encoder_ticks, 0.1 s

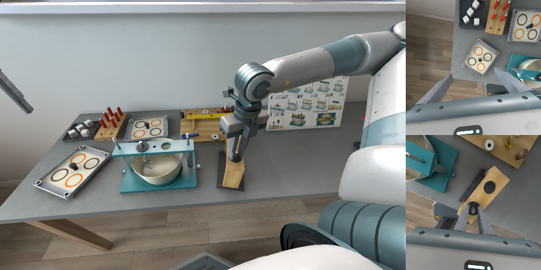R joints 120 57 -112 142 -78 80 -98, 390 -260 157, 0 0 -100, -2 -100 0, 24. L joints 118 43 -105 72 -72 101 -152, 679 387 312, 0 0 -100, 0 -100 0, 128. Torso joints 638. Base. Head -22 44. Camera 131 -31 567, 67 -27 -70, -37 -93 0
3411,2697,770,3663,1163,2956,929,24,3389,2543,855,2868,1223,3192,314,128,638,0,0,2048,1798,2548

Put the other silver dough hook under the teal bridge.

3410,2696,771,3662,1165,2956,923,0,3389,2543,855,2867,1223,3192,314,128,638,0,0,2048,1799,2548
